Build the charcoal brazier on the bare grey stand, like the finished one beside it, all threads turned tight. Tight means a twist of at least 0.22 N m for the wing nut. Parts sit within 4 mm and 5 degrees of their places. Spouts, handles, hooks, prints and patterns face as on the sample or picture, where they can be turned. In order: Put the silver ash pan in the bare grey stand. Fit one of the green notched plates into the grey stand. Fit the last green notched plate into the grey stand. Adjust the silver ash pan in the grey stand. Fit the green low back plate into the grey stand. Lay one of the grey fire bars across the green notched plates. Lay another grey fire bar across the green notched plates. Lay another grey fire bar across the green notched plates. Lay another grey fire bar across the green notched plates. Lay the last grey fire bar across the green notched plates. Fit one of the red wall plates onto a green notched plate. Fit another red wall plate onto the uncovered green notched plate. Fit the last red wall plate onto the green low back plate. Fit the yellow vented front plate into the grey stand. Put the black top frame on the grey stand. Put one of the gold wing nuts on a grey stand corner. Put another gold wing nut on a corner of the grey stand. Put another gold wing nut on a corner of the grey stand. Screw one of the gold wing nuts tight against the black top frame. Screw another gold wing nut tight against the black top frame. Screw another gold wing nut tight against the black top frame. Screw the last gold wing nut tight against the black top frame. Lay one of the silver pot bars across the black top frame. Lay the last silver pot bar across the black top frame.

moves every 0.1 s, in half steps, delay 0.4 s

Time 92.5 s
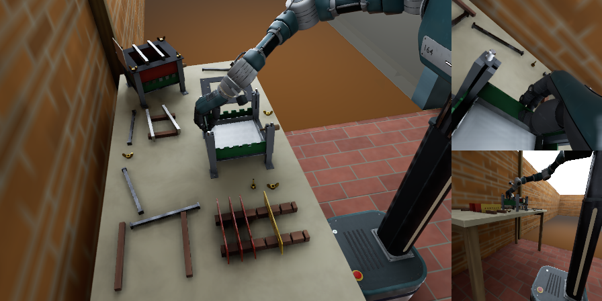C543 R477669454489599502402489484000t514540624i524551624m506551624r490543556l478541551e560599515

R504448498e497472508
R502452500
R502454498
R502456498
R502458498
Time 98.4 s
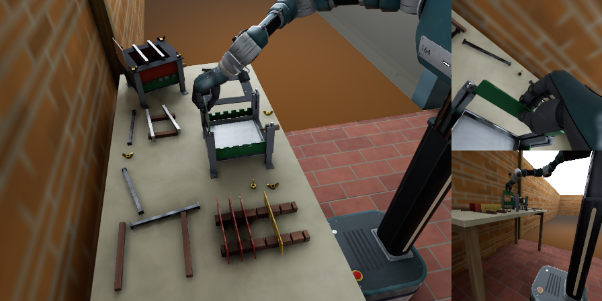C543 R478649454486599504402486485000t514540624i524551624m506551624r490543556l478541551e561591520

R504500498
hold
hold
R502520498t507541474i494481490m498480487e498504496
R502542498e499512492
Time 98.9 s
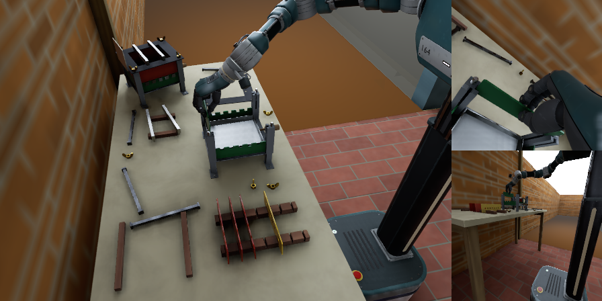C543 R478653454484599504402485485000t514540624i524551624m506551624r490543556l478541551e561593519

R504558498
R504566498500500498500
R504568498
R504562498
R504550498
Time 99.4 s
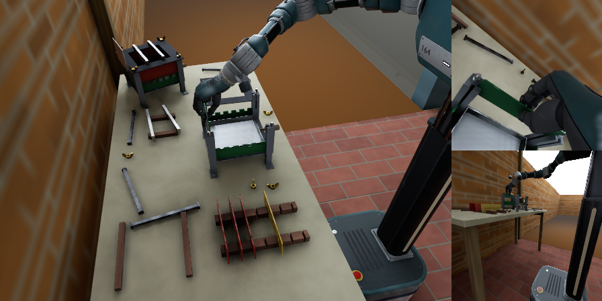C543 R477657453484599504402485485000t514540624i524551625m506552624r490543556l478541551e561594518

R506542500
R504544500
hold
hold
R504526502
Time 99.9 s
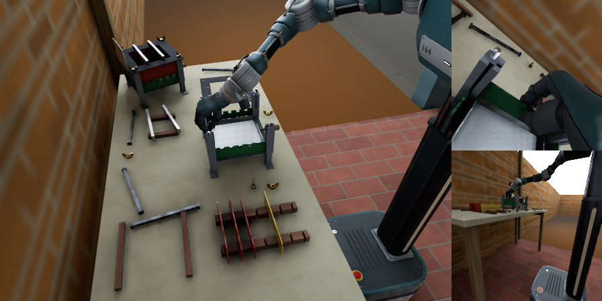C543 R477670453483599504402484485000t513540623i524551625m506552624r490543556l478541551e561601515

R506508502e500490506
R504490500
R504474500
R504458498
R506448498
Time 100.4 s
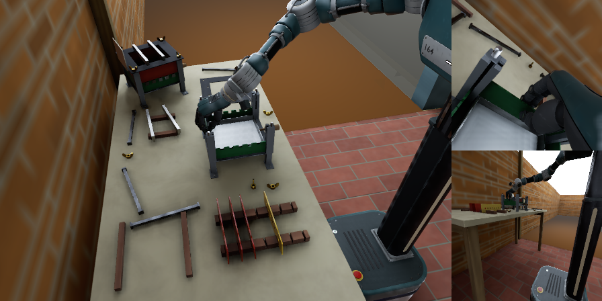C543 R477670453483598504402484485000t513541623i524552625m506552624r490543556l478541551e561601514

R504450498
R502454498
R502454498
R504456500
R504458498
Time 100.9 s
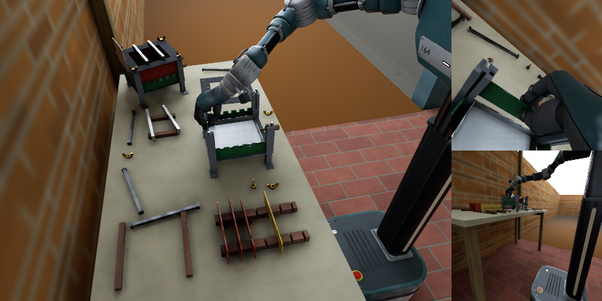C543 R478664453485599504402485485000t513541623i524552625m507553625r490543556l478541551e561597517

R502462498
R502476498e498484502
hold
hold
hold
